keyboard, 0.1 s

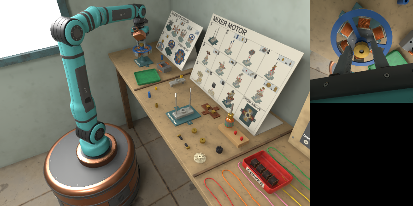R -137 664 1481, 0 100 0, 97 0 -25, 38. Camera 802, -4 63 78, 100 7 0

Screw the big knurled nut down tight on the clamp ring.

> q7
